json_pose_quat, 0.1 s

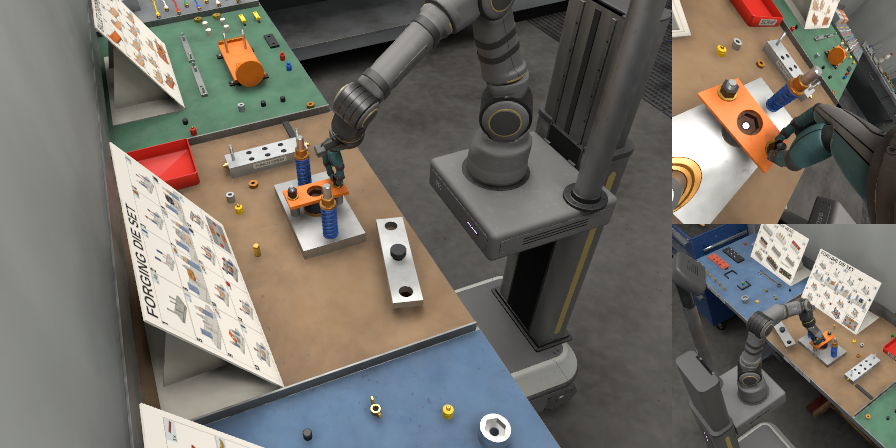R 434 -13 88, -2 18 -98, 14 -97 -18, 5, tips 13 26 104, 15 51 106, 5 37 55. Base. Camera 707 864 825, -21 -70 -69, -94 34 -5
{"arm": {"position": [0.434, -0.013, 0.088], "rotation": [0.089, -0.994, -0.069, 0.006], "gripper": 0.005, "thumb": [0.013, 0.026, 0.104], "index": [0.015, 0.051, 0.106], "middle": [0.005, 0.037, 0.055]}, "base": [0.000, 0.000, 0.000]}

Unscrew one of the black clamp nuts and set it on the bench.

{"arm": {"position": [0.434, -0.012, 0.088], "rotation": [0.082, -0.917, -0.389, 0.034], "gripper": 0.000, "thumb": [0.014, 0.043, 0.098], "index": [0.016, 0.034, 0.099], "middle": [0.005, 0.037, 0.053]}}
